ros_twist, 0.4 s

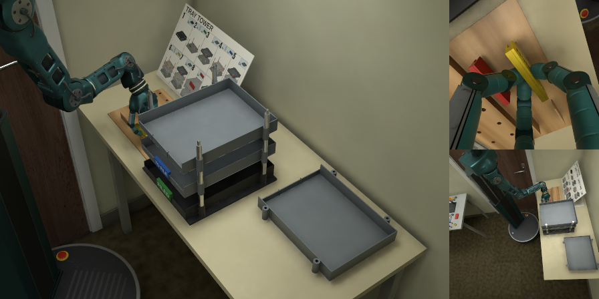R 283 299 68, -5 -5 -100, -94 34 3, 6, tips 0 -8 150, 15 8 153, -7 4 150. Base. Camera 695 -1142 1363, -7 73 -68, 100 10 0

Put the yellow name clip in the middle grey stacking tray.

twist: {linear: {x: 0.038, y: 0.018, z: 0.216}, angular: {x: -0.44, y: -0.10, z: 0.13}}
gripper: {position: 0.000}
thumb: {thumb_x: 0.000, thumb_y: 0.000, thumb_z: 0.000}
index: {index_x: 0.000, index_y: 0.000, index_z: 0.000}
middle: {middle_x: 0.000, middle_y: 0.000, middle_z: 0.000}
cmd_vel: {linear: {x: 0.000, y: 0.000}, angular: {z: 0.000}}
